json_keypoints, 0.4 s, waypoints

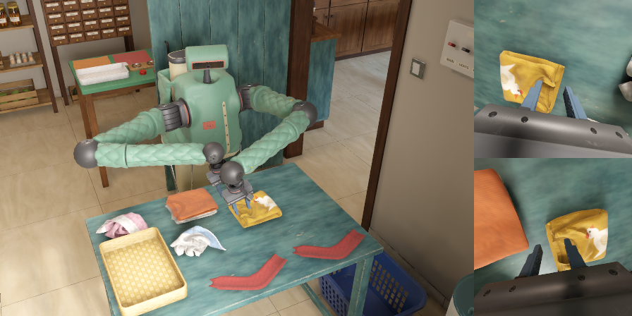R 649 -210 90, 7 24 -97, 7 97 25, 43. L 776 -210 88, -7 26 -96, -8 -96 -25, 43. Base. Camera 2075 -951 1282, -74 41 -54, 49 87 -1
{"right": {"points": [640.8, -239.1, 206.4, 646.9, -240.3, 82.4, 651.1, -179.1, 98.2]}, "left": {"points": [783.5, -240.3, 203.9, 772.9, -240.1, 80.3, 778.2, -179.3, 96.0]}, "base": [0.0, 0.0, 0.000]}

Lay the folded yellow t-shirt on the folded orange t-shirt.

{"right": {"points": [647.1, -140.5, 225.1, 652.7, -165.9, 103.2, 657.2, -98.8, 108.1]}, "left": {"points": [789.7, -145.6, 223.5, 779.0, -170.4, 101.8, 784.1, -102.8, 106.5]}}
